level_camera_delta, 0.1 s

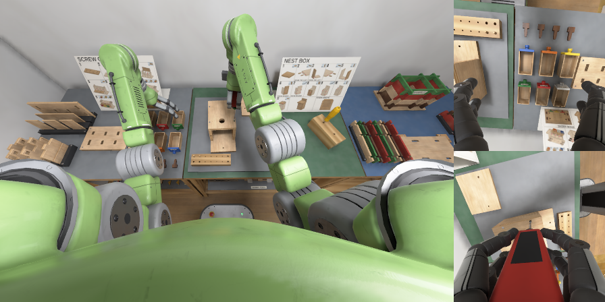R 36 493 463, 1 100 2, -16 2 -99, 33, tips 20 -24 146, 18 25 145, -18 27 146, -18 -23 145. L -310 541 427, 1 100 0, -100 1 -6, 126, tips 18 89 137, 18 -89 137, -18 -89 137, -18 89 136. Base. Head 0 65. Camera 785, 0 91 42, 100 0 0

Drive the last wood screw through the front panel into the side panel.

R500511500499500500485t499540477i500449467m500446465r500549467 L500500501500500500499t500500500i500499499m500499499r500501500 B500500500
